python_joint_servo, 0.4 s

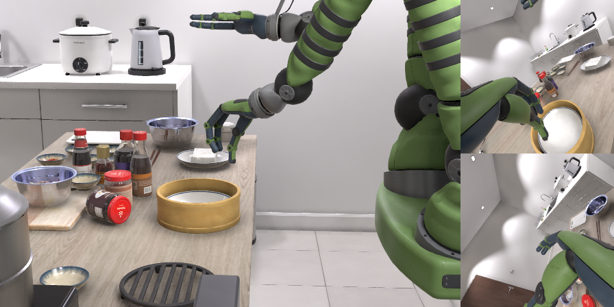R joints -10 -9 3 141 31 -49 57, 583 -243 464, 90 43 9, 44 -89 -14, 118, tips 15 -28 141, 23 110 144, 6 110 144. L joints -51 25 -19 131 12 -24 -19, 524 -76 179, 30 -20 -93, -77 52 -36, 30, tips 15 -18 147, 23 -63 144, 6 -64 143. Torso joints 420. Camera 443 1366 561, 5 -96 -26, -100 -5 0
right.servo_j([-0.171, -0.165, 0.044, 2.454, 0.541, -0.850, 1.000])
right.gripper.move(0.118)
right.move_thumb(0.015, -0.028, 0.141)
right.move_index(0.023, 0.110, 0.144)
right.move_middle(0.006, 0.110, 0.144)
left.servo_j([-0.887, 0.441, -0.326, 2.294, 0.203, -0.412, -0.324])
left.gripper.move(0.030)
left.move_thumb(0.015, -0.018, 0.147)
left.move_index(0.023, -0.063, 0.144)
left.move_middle(0.006, -0.064, 0.143)
torso.move(0.420)

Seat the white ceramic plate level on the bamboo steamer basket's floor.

right.servo_j([-0.171, -0.164, 0.045, 2.453, 0.543, -0.850, 0.999])
left.servo_j([-0.939, 0.371, -0.364, 2.292, 0.252, -0.347, -0.368])
left.move_thumb(0.014, -0.019, 0.146)
